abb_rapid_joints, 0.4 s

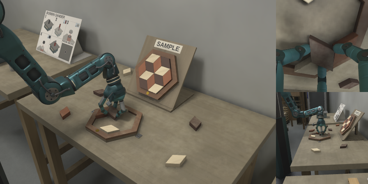R joints -24 16 88 -26 -99 -104, 445 147 44, -13 20 -97, -53 82 23, 47, tips 0 -32 151, 28 16 152, -27 16 152. Torso joints 787. Base. Camera 307 -878 747, 21 83 -51, 96 -27 -4
MoveAbsJ [-24.1,16.1,88.4,-26.4,-99.0,-104.3], vmax, fine, tool0;
g_MoveTo 47.4;
Set_thumb [0.0,-32.2,151.5];
Set_index [28.3,16.3,152.0];
Set_middle [-26.9,15.5,151.7];
Set_torso [786.8];
Set_base [0.0,0.0,0.0];

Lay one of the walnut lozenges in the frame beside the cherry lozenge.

MoveAbsJ [-24.1,16.2,88.2,-26.5,-99.0,-104.2], vmax, fine, tool0;
g_MoveTo 52.2;
Set_thumb [0.0,-34.0,151.7];
Set_index [30.3,17.9,152.4];
Set_middle [-28.6,16.1,151.8];
Set_base [-0.1,0.0,0.0];
